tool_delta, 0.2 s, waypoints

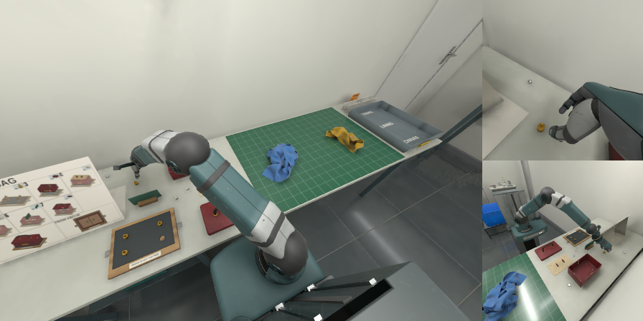R -512 636 469, -34 92 -20, -49 0 87, 17, tips 15 24 124, 15 70 125, 6 44 74. Base. Head -23 49. Camera 712, 0 76 65, 100 0 0

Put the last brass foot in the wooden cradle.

R493501513500500500501t500500500i500500500m500500499 B500500500
